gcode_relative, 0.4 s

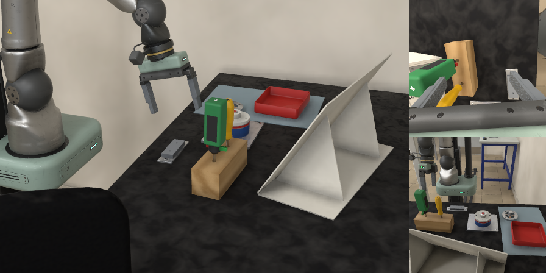R 448 -8 920, 26 -2 -96, -96 9 -26, 110. Camera 929 -1154 1441, -30 85 -44, 94 33 0

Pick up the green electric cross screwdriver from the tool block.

G91 G1 X24.5 Y-1.9 Z66.0 A0.5 B3.8 C0.0 S88.1
